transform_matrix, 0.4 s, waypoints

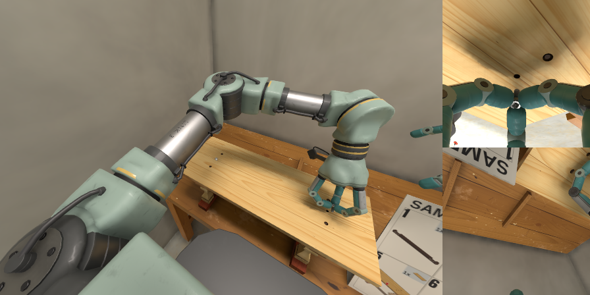R 510 -234 351, 20 35 -92, -6 94 34, 142, tips 0 -82 147, 71 41 146, -71 41 147. L 409 -100 212, -26 -22 -94, 94 -26 -20, 7, tips 0 11 132, 10 -6 132, -10 -5 132. Base. Head 32 40. Camera 98 43 576, 65 40 -65, 53 -85 0
right matrix: -0.979 -0.060 0.195 0.510 0.012 0.938 0.347 -0.234 -0.204 0.342 -0.917 0.351; gripper: 0.142; thumb: 0.000 -0.082 0.147; index: 0.071 0.041 0.146; middle: -0.071 0.041 0.147
left matrix: 0.202 0.944 -0.260 0.409 0.939 -0.262 -0.221 -0.100 -0.277 -0.199 -0.940 0.212; gripper: 0.007; thumb: 0.000 0.011 0.132; index: 0.010 -0.006 0.132; middle: -0.010 -0.005 0.132
base: 0.000 0.000 0.000
head: 0.557 0.701

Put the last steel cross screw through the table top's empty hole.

left matrix: 0.212 0.953 -0.217 0.410 0.954 -0.250 -0.163 -0.099 -0.210 -0.173 -0.962 0.210; gripper: 0.000; thumb: 0.000 0.008 0.130; index: 0.007 -0.003 0.129; middle: -0.006 -0.003 0.129
